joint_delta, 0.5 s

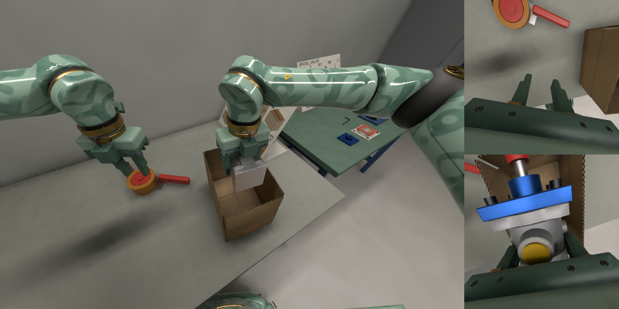R joints 106 21 -90 106 -118 110 33, 422 -41 252, 0 0 -100, 29 -96 0, 67. L joints 119 54 -104 120 -111 104 29, 415 229 258, 0 0 -100, -5 -100 0, 37. Torso joints 313. Base. Head -3 46. Camera 157 -3 570, 69 -4 -72, -5 -100 0

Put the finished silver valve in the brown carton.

R394513441519417411560490 L509484498532512489334531 B500500500
